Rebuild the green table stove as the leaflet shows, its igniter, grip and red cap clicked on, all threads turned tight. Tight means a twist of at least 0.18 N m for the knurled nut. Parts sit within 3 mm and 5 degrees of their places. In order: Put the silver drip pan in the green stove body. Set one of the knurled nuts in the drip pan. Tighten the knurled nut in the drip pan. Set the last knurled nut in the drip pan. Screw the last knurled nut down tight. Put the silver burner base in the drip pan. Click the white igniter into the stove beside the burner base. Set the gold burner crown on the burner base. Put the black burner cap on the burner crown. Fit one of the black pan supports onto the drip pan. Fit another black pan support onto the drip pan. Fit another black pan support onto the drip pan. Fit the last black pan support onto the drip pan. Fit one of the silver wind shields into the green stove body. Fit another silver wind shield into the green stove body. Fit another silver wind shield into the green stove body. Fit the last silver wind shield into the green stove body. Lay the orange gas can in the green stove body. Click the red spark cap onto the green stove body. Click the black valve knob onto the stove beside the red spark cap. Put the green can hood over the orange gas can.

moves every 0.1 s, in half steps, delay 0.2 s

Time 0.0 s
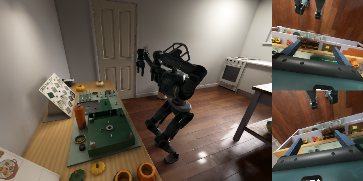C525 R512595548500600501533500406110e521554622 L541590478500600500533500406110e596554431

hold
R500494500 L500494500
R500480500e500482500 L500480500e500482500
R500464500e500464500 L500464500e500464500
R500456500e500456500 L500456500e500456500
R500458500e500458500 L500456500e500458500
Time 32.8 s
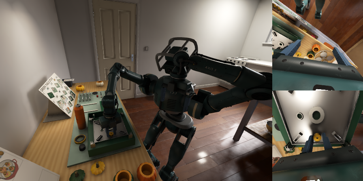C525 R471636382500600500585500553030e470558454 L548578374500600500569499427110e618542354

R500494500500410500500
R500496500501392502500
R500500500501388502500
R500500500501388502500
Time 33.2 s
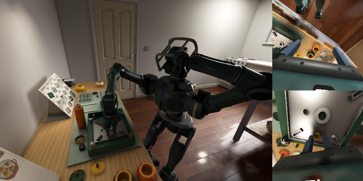C525 R471635382500600500561500580030e469559455 L548578374500600500569500427110e618542354

R498500501500388500500
R500500500502386499500
R500502500501386502500
R500502500501388502500e494512501
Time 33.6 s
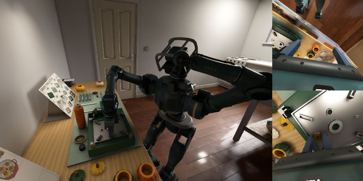C525 R471635382500600500490500600030e465564457 L548578374500600500569499427110e618542354

R500500500501388502500
R500500500500388500500
R500500500500388500500
R500500500500388500500
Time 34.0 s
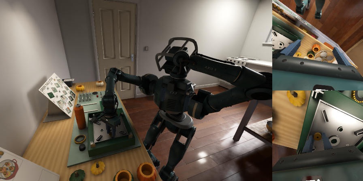C525 R471635382500600500412500548030e463568457 L548578374500600500569499427110e618542354

R500500500501388502500
R500500500501388502500e497508499
R500502500502386499500
R500500500502388499500
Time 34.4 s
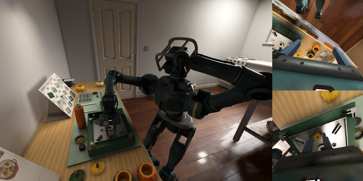C525 R471635382500600500406500465030e461573457 L548578374500600500569499427110e618542354

R500500500501388502500
R500500500500388500500
R500500500500386500500
R500502500500386500500
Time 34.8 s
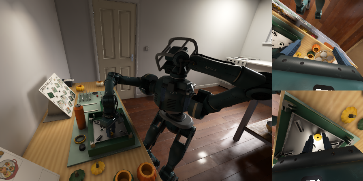C525 R471635382500600500466500406030e460575457 L548578374500600500569499427110e618542354

R500500500501388502500e498506501
R500500500501388502500
R500500500501386502500
R500504500502388499500
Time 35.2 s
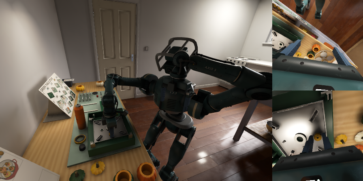C525 R471635382500600500549500413030e459578457 L548578374500600500569499427110e618542354

R500506500502396499470
R500506500500436500500
R500502500500478500500
R500502500500496500500
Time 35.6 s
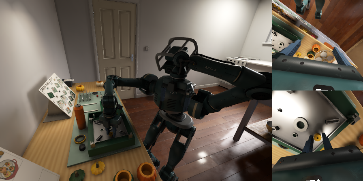C525 R471635382500600500598500478026e459581457 L548578374500600500569499427110e618542354

hold
hold
R500502500500548500500e503488501
R500502500500596500500
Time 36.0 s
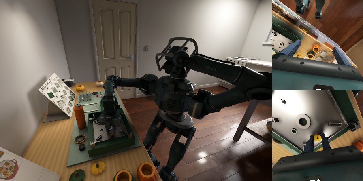C525 R471635382500600500599500489025e458581457 L548578374500600500569499427110e618542354

R500502500500612500500
R500502500500614500500
R500502500500612500500
R500502500498612501500
